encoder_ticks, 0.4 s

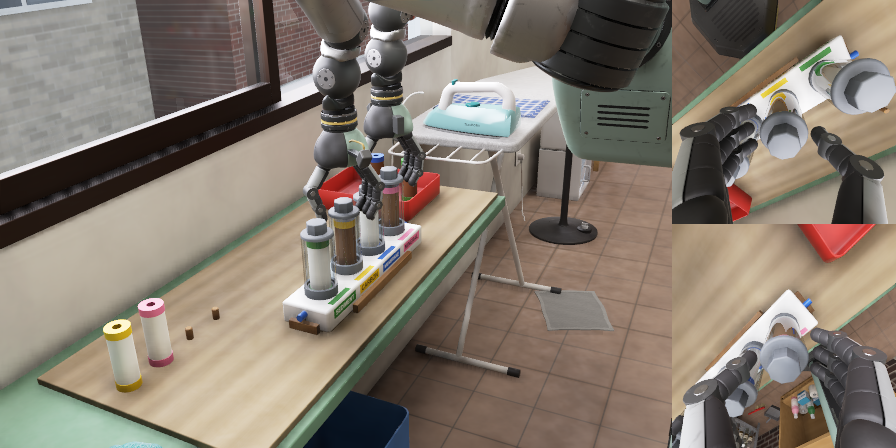R joints 108 29 -119 110 -66 8 -61, 488 -136 987, 0 1 -100, -64 -77 -1, 64, tips 0 -41 144, 23 38 147, 0 41 147, -23 39 147. L joints 110 13 -121 104 -60 13 50, 489 45 987, 0 0 -100, 63 77 0, 65, tips 0 41 145, 23 -39 147, 0 -42 146, -23 -39 146. Torso joints 807. Base. Camera -44 979 1424, 47 -79 -39, -87 -49 -6
3276,2375,699,3300,1298,2139,1357,64,0,-41,144,23,38,147,0,41,147,-23,39,147,3303,2194,672,3228,1363,2195,2614,65,0,41,145,23,-39,147,0,-42,146,-23,-39,146,807,0,0,2048

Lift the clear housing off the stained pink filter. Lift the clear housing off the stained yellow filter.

3238,2391,753,3296,1250,2117,1882,63,0,-42,144,23,38,147,0,40,147,-23,40,147,3358,2161,599,3236,1446,2232,2103,62,0,41,145,23,-39,147,0,-39,146,-23,-39,147,806,0,0,2048
